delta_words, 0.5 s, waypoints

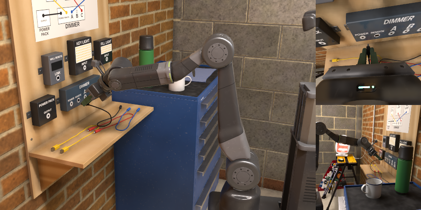R -281 463 1335, -67 67 32, 43 0 90, 11. Base. Camera 589, 0 33 94, 100 -1 0

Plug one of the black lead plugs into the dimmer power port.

R left 24 down 4 near 5 ccw 3 close 10 B500500500
